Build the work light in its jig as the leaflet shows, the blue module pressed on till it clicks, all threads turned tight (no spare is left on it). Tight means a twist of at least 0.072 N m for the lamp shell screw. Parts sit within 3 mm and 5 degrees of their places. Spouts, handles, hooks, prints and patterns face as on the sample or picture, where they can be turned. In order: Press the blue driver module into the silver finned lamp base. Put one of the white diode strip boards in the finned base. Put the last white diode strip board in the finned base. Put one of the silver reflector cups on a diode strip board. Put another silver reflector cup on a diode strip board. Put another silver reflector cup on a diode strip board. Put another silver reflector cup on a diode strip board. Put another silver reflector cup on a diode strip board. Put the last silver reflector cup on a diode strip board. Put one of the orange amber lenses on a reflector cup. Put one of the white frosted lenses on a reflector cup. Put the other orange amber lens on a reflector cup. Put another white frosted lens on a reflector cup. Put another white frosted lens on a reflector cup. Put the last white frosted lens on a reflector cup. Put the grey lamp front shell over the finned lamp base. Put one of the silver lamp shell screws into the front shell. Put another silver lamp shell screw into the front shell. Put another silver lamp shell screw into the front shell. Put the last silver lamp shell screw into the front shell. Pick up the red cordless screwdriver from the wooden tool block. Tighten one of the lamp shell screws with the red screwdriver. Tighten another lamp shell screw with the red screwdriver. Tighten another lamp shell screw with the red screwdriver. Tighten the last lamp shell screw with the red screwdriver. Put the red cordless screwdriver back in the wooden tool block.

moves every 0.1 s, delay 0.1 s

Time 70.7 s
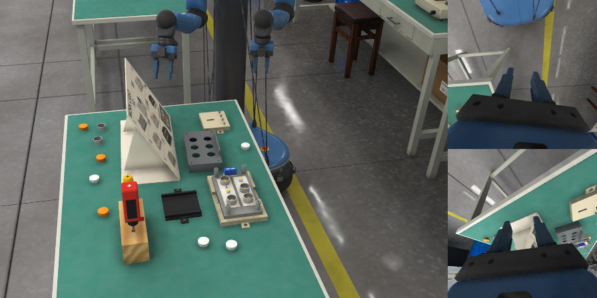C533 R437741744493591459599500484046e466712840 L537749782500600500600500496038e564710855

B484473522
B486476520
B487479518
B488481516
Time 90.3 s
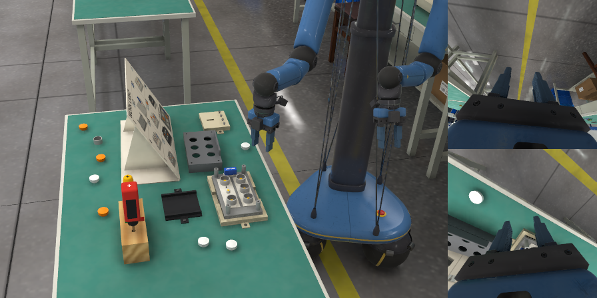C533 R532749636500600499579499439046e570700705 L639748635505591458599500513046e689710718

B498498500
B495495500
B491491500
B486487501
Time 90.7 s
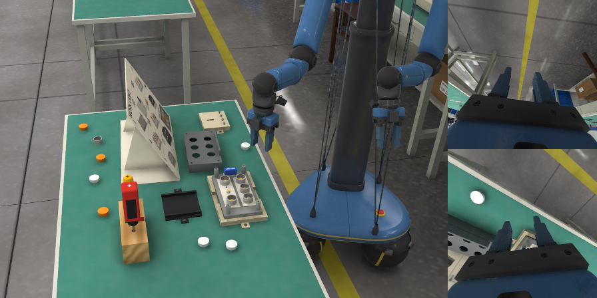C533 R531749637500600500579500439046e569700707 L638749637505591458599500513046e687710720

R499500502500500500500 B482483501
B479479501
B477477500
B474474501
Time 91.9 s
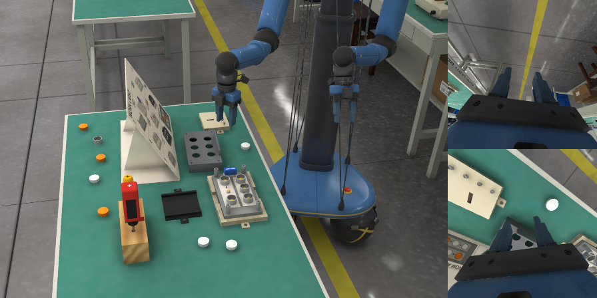C533 R499749680500600500580500440046e536700750 L606749681506591458599500514046e655710765

B463464501
B465465501
B466467501
B468469501
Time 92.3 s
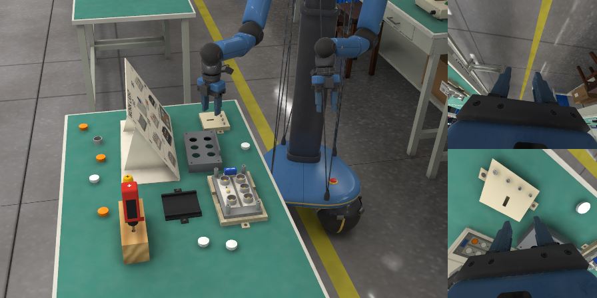C533 R485749698500600500580499440046e523700768 L592748699506591458599500514046e641710783

B470471501
B472473501
B475475501
B478478501
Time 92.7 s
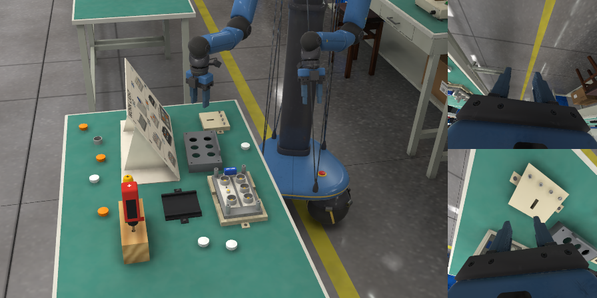C533 R475749712500600500580500440046e512700782 L582748713506591458599500514046e631710797

B481482501
B485486500
B489489500
B493492500
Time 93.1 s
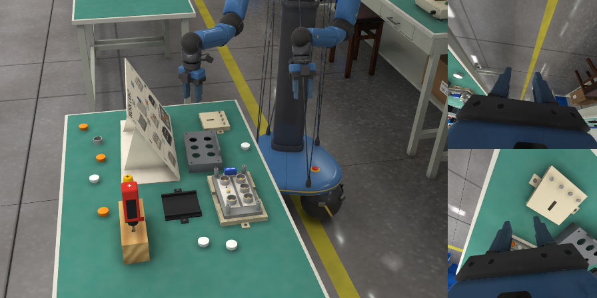C533 R469749720500600500580499440046e507700789 L576748721506591458599500514046e625710805

L501500499 B496496501
B498497500
B498493501
B496486501
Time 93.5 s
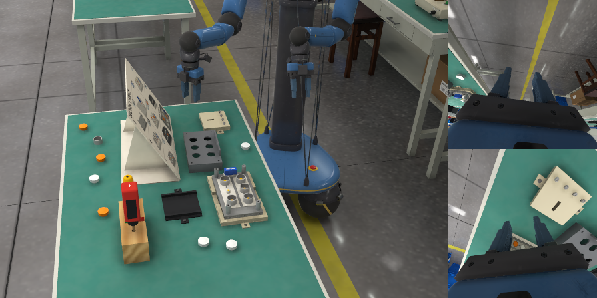C533 R468749720500600500580500441046e505700791 L575748722506591458599500515046e623710806

B494478502
B492471503
B491466504
B490461504
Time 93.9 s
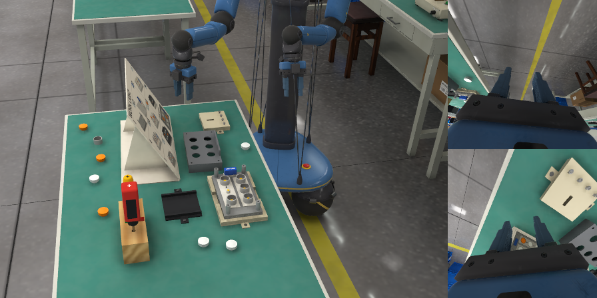C533 R457749724500600500581500441046e494700795 L564748727506591458599500515046e612710811

B489458504
B488455504
B488454505
B487454505
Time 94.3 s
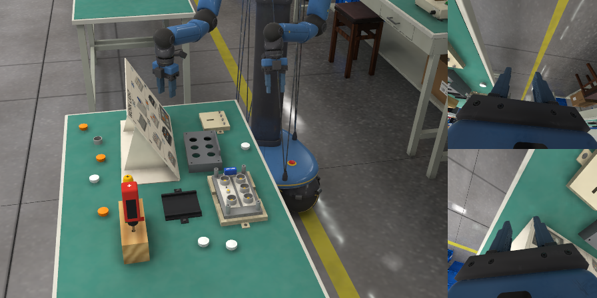C533 R440749730500600500582500442046e475700801 L547748734507591458599500517046e593710819

B487455505
B488456504
B489458504
B490463504
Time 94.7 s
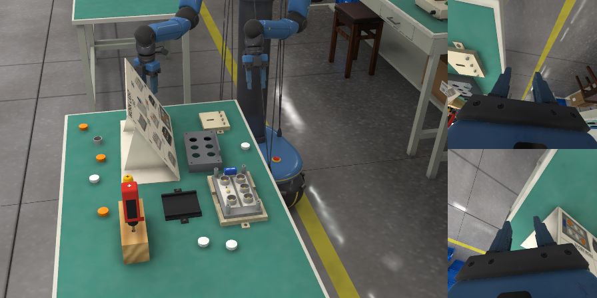C533 R422749736500600500583499443046e457700807 L529748742508591458598500518046e574710827

B492468503
B493473503
B495479502
B496487501
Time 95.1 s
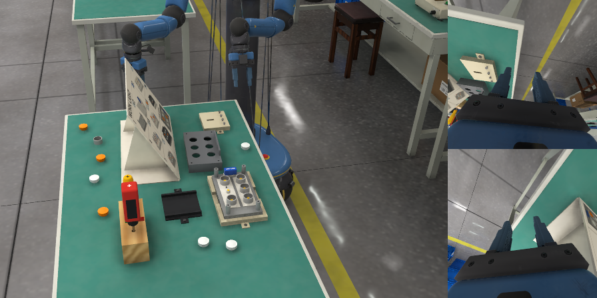C533 R411749739501600500583499444046e445700811 L518748746508591458598500519046e562710831

B498494500
B500497501
B503493501
B505485500
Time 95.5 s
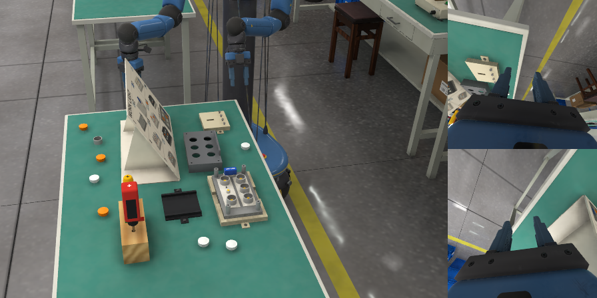C533 R409749739500600500583500444046e442700811 L516748746508591458598501519046e560710832

B506476500
B508469500
B510463501
B512458501
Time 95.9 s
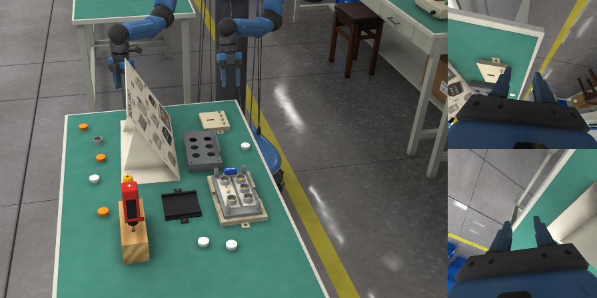C533 R396749736500600500583500444046e429700808 L502748743508591458598500519046e547710829

B513452501
B515448501
B516444502
B517440502
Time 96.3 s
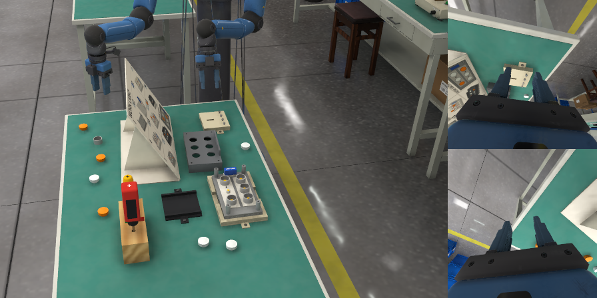C533 R373749731500600500583500445046e406700803 L480748738508591458598501520046e523710824

B518437501
R499500500 B518435501
B519434501
B519433502
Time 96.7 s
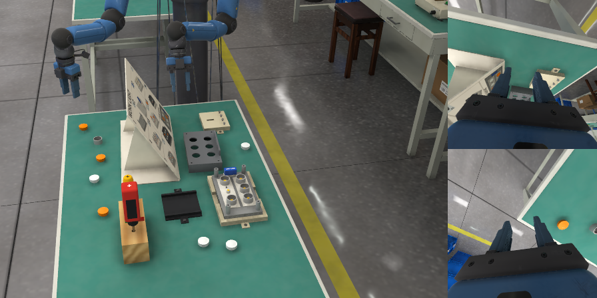C533 R344749724500600500584500445046e377700796 L451748732508591458598500520046e494710818

B519433502
B518434501
B518437501
B517439501
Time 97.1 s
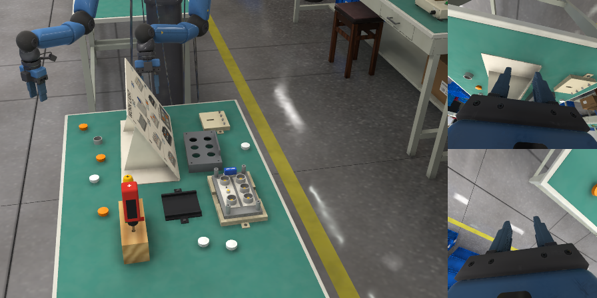C533 R314749717500600500584500446046e347700789 L421748725509591459598500521046e464710812

B517442501
B515446501
B514451501
B512456501
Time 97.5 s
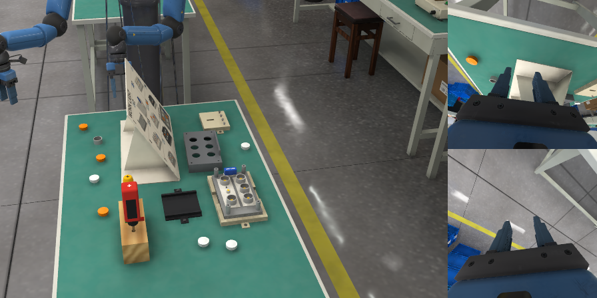C533 R290749711500600500584500446046e323700783 L397748719509591459598500521046e440710806

B511462501
B509468501
B507475501
B505481500
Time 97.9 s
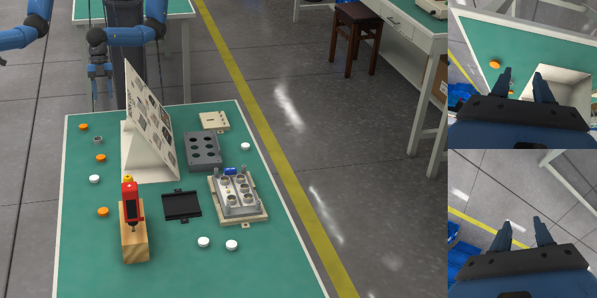C533 R275749707501600500584499446046e308700780 L382748716509591459598500521046e425710803

B503489500
B502496500
hold
hold
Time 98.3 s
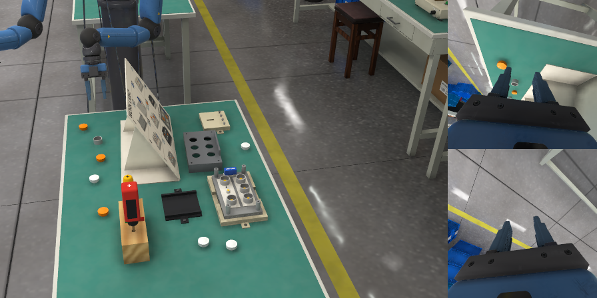C533 R272749706500600500584499446046e305700779 L379748715509591459598500521046e422710802

hold
hold
hold
hold
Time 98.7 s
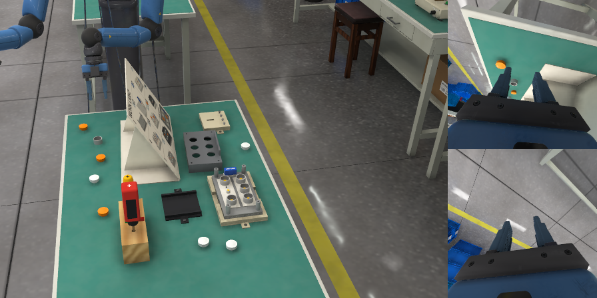C533 R273749706500600500584500446046e305700779 L379748715509591459598500521046e422710802

hold
hold
L501500497
L501500491
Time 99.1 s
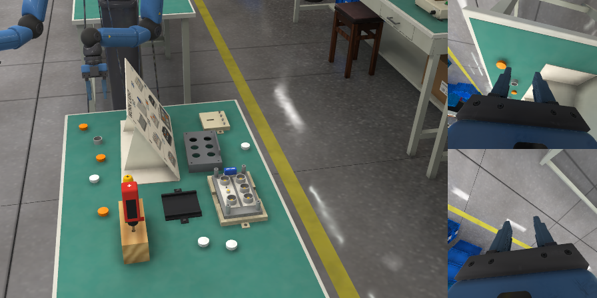C533 R273749706500600500584500446046e305700779 L380748715509591459598500521046e422710802

L502500481
L504500472
L505502463
L506503456
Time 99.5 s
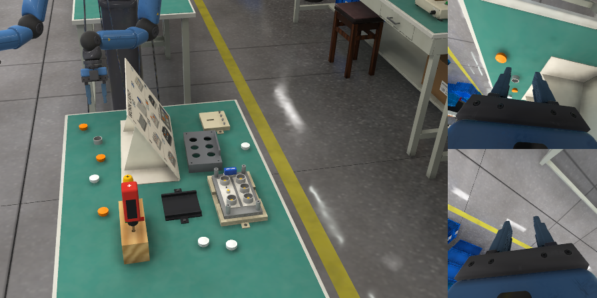C533 R273749706500600500584500446046e305700779 L381749703509591459598500521046e418709794

L507503452
L507504451
L506507454
L505509459
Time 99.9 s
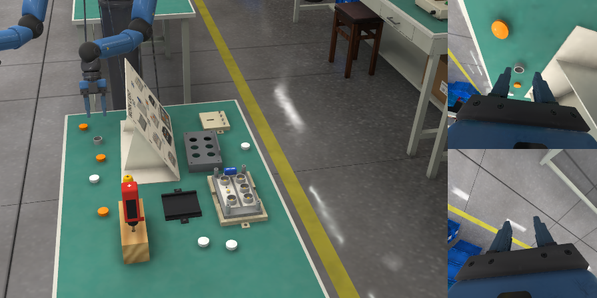C533 R273749706500600500584500446046e305700779 L384752682509591459598500521046e414703778

L504510469
L503511481
L501509491
L500505497
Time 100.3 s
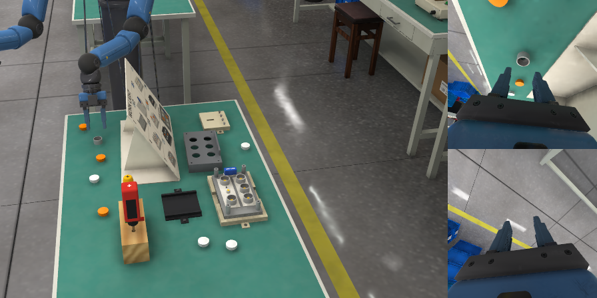C533 R273749706500600500584500446046e305700779 L386756672509591459598500521046e412698769

hold
hold
hold
L500504500
L500509500
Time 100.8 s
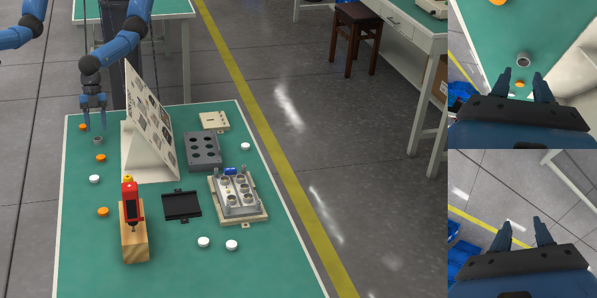C533 R273749706500600500584500446046e305700779 L386757672509591459598500521046e412698769

L500516500
L499522500500501499500
L500519501
L500511501
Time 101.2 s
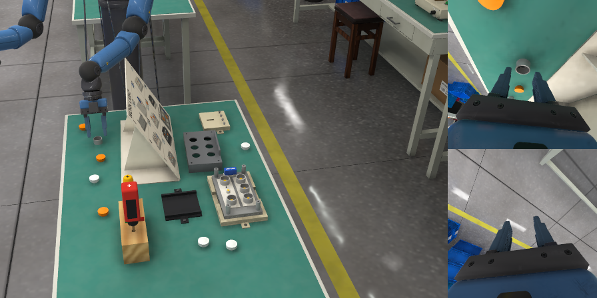C533 R273749706500600500584500446046e305700779 L385765671509591459598499520046e411697768

L500504500
L500501500
hold
L500500501500500501483
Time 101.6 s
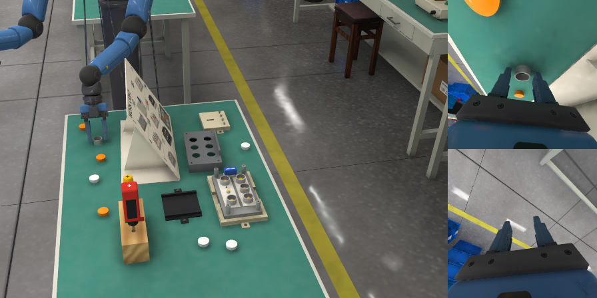C533 R273749706500600500584500446046e305700779 L386767671509591459598499520046e411697768

hold
hold
hold
hold
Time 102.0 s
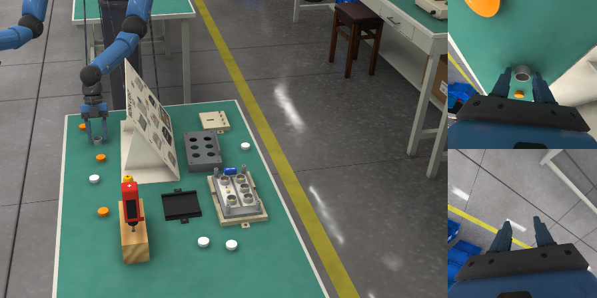C533 R273749706500600500584500446046e305700779 L385767672508591459598500520031e411697768

hold
R501500500 L500498500500500499496
R504500500 L500494500
R510500499 L500489500
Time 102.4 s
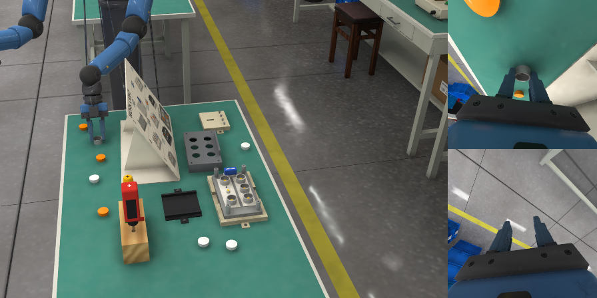C533 R273749706500600500584500446046e305700779 L385766672509591459598499520031e411697768

R522500498 L500483502500501501500
R534499497 L500478505500503500500
R542500496 L499473515500507500500
R547501495 L497471526500512500500
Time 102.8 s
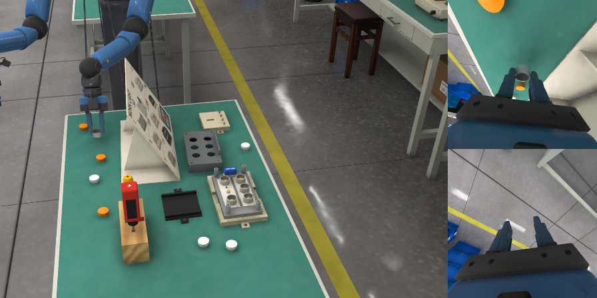C533 R287749705500600500584500446046e311702780 L385756675506591458599500515031e413700773

R549500495 L496477536500514500500
R550500495 L495484542500514500500
R551501495 L495491547500515500500
R552501494 L495496550501516500500
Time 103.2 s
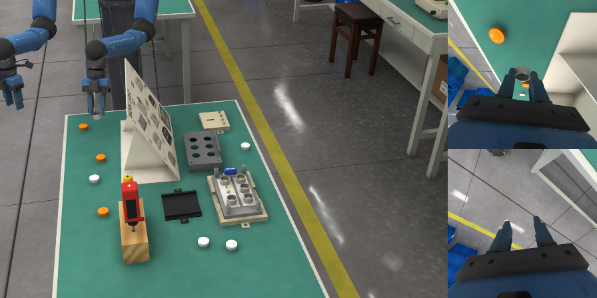C533 R309750702500600500584500446046e319703781 L383749692497590457600500493031e419707789

R553501494 L495499552501517500500
R553501494 L495500552500517500500
R552502494 L495501552500517500500
R553503494500501500500 L495501553501517500500
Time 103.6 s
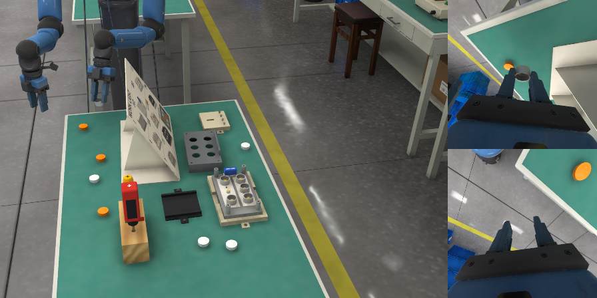C533 R333751700500600500584500446046e326702779 L381748715487590460595500468031e427711807

R553504494 L495501550501516500500
R552504494 L495501544500514500500
R549506495 L496501535500511500500
R544507495 L498500525500507500500
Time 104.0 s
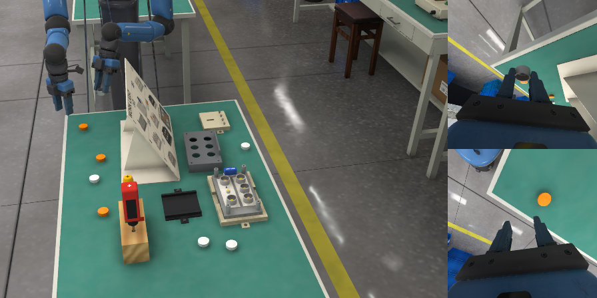C533 R356753698499600500584501445046e335699774 L379748735479591463586499449031e436711821

R534509496 L499500515501504500500
R523509497 L499500507
R512507498 L499500502
R504504499
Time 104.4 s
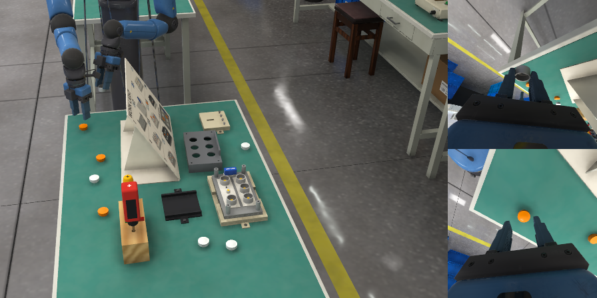C533 R367757696499600500584501445046e340696771 L378748739477591465584500446031e438711823

R500502500
hold
hold
hold
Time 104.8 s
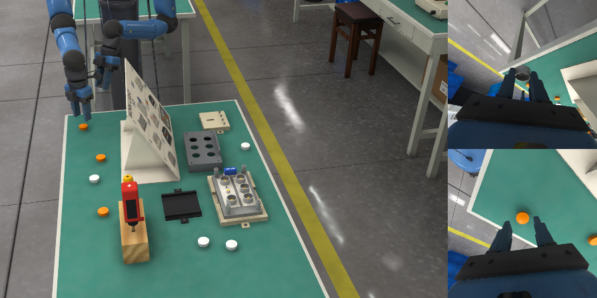C533 R367757696500600500584500445046e340696771 L378748739477591465584500446031e437711823

R500504500
R499509499
R499516499500500499500
R499522499
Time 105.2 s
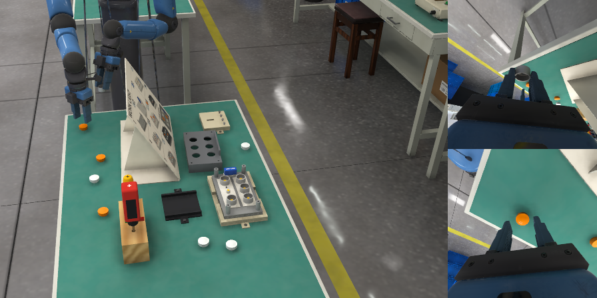C533 R367761696500600500584500445046e340696771 L378748739477591465584500446031e437711823

R499520499
R500512500
R500505500
hold
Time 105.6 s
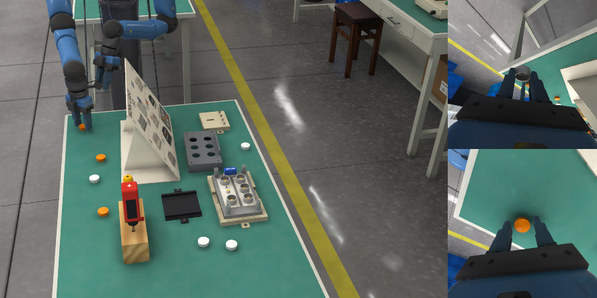C533 R367768696500600500584500445046e340695770 L378748739477591465584500446031e437711823

hold
R500499501500500500482
hold
R500500500
hold
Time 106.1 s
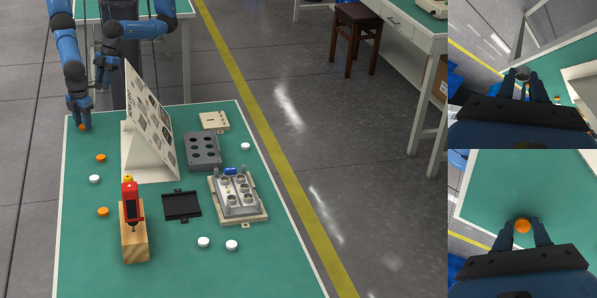C533 R367768696500600500584500445031e340695770 L378748739477591465584500446031e437711823

R500499500
R500495500
R500489500
R498482502500501500500
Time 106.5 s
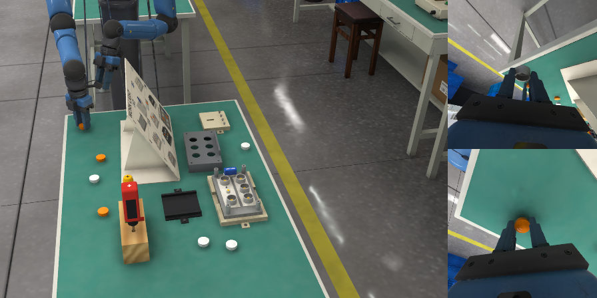C533 R367765696500600500584500445031e340696770 L378748739477591465584500446031e437711823

R495476504500503500500
R486471511500506500500
R476470518500508500500
R468478524500510500500
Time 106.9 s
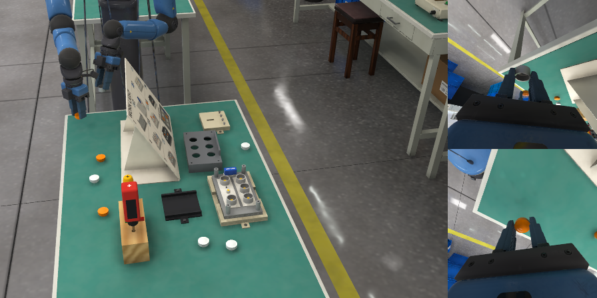C533 R361753700501600500579499439031e336700777 L378748739477591465584500446031e437711823

R463486528500511500500
R461493530501511500500
R459497531501512501500 L500499500
R458500532501512501500 L500496500
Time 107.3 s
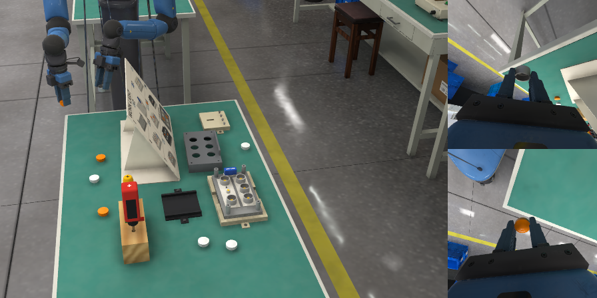C533 R344749713501600499567499426031e329707790 L378748739477591465584500446031e437711823

R457501533500512500500 L497492500
R456500533500512500500 L489488501
R456500533501512501500 L480484502
R457501533501512501500 L468485502
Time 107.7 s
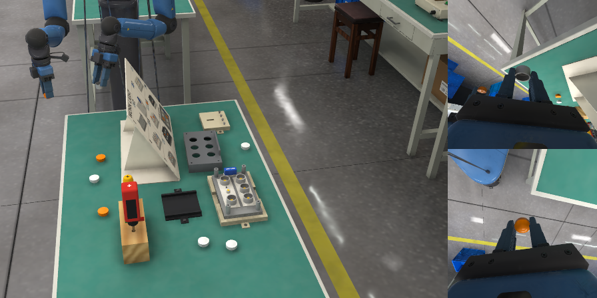C533 R324749727501600499552499415031e323711805 L374743739477591465584500446031e436711819

R457501533500512500500 L459489501
R456501532500512500500 L453493501
R456501532501512501500 L451496502500500501500
R458500531501512501500 L454498502
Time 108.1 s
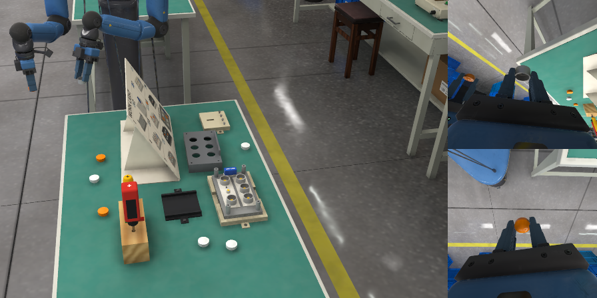C533 R305749742501600500535499407031e323712817 L354740740478591465584500446031e425711809

R461500529500511501500 L459499502
R468500524500508501500 L469499502
R476500518501506501500 L478499501
R485501511 L487499500
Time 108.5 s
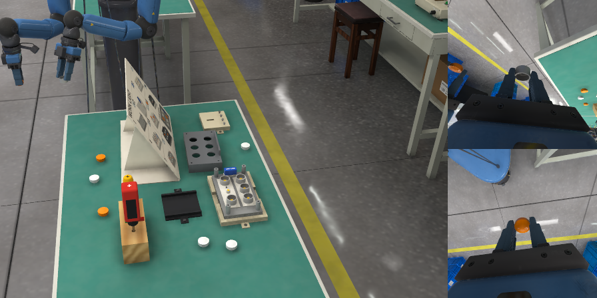C533 R291749753501600500523500403031e325712822 L339739740477591465584500446031e416710804

R492500505500501500500 L494500500
hold
hold
R500500500 L500499500499500500500
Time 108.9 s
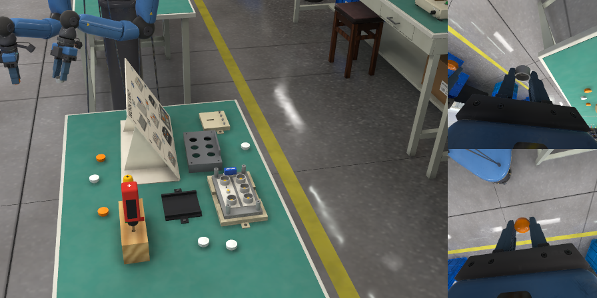C533 R289749754501600500522499402031e325712822 L337740740477591465584500446031e415710803

hold
hold
hold
B499502499
B498506499
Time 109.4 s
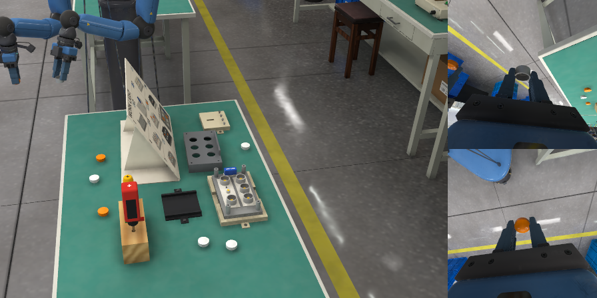C533 R289749754501600500522500402031e325712822 L337739740477590464584500446031e415710803

B496511498
B494515497
B492519496
B491524495
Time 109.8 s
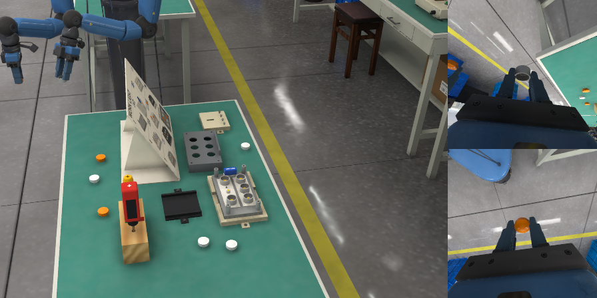C533 R293750756501600500521500402031e331712825 L342740742477590464584500445031e421710805

B490528494
B489531493
B487534492
B486537492
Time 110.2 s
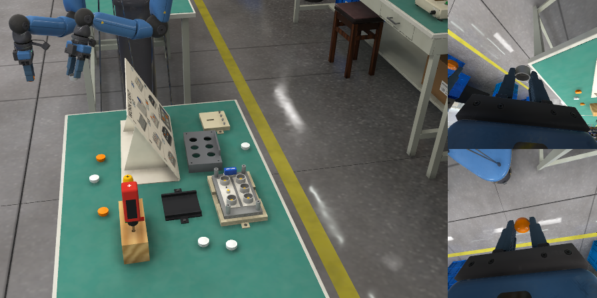C533 R305749762501600500519500402031e345712830 L353739747476590465583500444031e434710809

B485540491
B484543491
B483545490
B482547490
